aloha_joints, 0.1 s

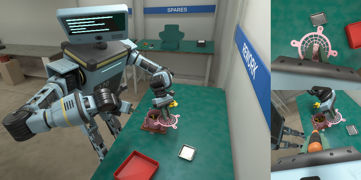R joints 103 68 -74 122 -55 64 -48, 393 -173 257, -6 74 -67, 100 9 0, 30. L joints 81 20 -65 109 -136 91 46, 511 17 127, 43 -22 -88, -46 -89 0, 19. Torso joints 449. Base. Camera 853 -707 751, -53 69 -49, 81 58 -6
[1.416, 0.356, -1.134, 1.898, -2.369, 1.588, 0.805, 0.18, 1.793, 1.190, -1.289, 2.121, -0.963, 1.111, -0.830, 0.28, 0.449, 0.000, 0.000, 0.000]

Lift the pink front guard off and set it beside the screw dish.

[1.454, 0.284, -1.135, 1.728, -2.368, 1.527, 0.736, 0.00, 1.793, 1.190, -1.289, 2.121, -0.961, 1.111, -0.831, 0.00, 0.449, 0.000, 0.000, 0.000]
